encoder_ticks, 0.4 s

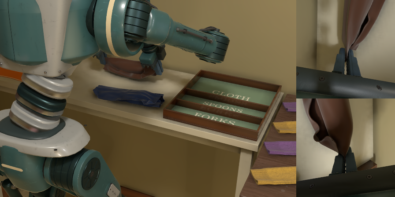R joints 61 31 -82 99 37 -83 -16, 519 -131 49, 44 -12 -89, 89 -5 45, 4. L joints 79 27 -105 94 50 -68 -11, 534 104 46, 45 6 -89, -89 6 -44, 6. Torso joints 376. Base. Camera -886 -650 719, 82 33 -46, 38 -93 1
2741,2403,1117,3174,2472,1098,1862,4,2952,2354,849,3123,2616,1278,1917,6,376,0,0,2048

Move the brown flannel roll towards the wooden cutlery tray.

2714,2509,1112,3230,2397,1171,1868,4,2932,2260,838,3087,2527,1261,2012,6,377,0,0,2048
